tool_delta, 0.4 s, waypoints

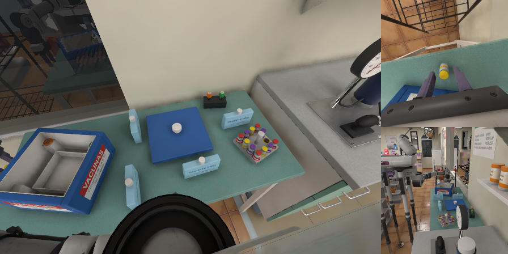R -643 548 253, 1 100 1, -31 0 95, 44. Base. Head -16 52. Camera 598, 0 79 62, 100 0 0

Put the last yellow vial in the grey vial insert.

R500499506500500500468 B500500500
